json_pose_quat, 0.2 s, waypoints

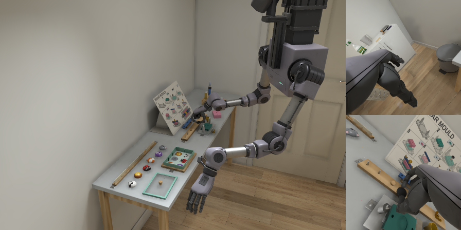R 417 -431 73, 3 -1 -100, 89 -45 3, 14, tips 16 24 109, 22 61 110, 5 45 63, -12 42 56, -28 39 51. L 590 425 117, 1 0 -100, -74 -67 -1, 96, tips 15 12 123, 26 -105 124, 5 -106 125, -16 -106 122, -40 -102 103. Base. Camera 812 1447 1048, -10 -90 -43, -99 12 -2
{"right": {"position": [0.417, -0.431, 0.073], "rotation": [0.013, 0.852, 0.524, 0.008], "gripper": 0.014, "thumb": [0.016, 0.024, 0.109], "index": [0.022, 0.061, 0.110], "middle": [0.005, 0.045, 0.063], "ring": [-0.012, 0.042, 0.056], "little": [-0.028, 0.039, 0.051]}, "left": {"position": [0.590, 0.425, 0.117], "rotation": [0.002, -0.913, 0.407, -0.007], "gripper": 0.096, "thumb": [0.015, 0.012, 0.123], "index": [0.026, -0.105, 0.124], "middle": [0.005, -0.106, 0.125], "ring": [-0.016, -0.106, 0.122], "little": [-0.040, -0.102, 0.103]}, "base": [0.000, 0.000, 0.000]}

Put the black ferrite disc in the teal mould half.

{"right": {"position": [0.365, -0.451, 0.064], "rotation": [0.011, 0.852, 0.524, 0.008], "gripper": 0.000, "thumb": [0.016, 0.026, 0.107], "index": [0.021, 0.054, 0.107], "little": [-0.027, 0.039, 0.052]}, "left": {"position": [0.590, 0.425, 0.118], "rotation": [0.003, -0.913, 0.407, -0.007]}}
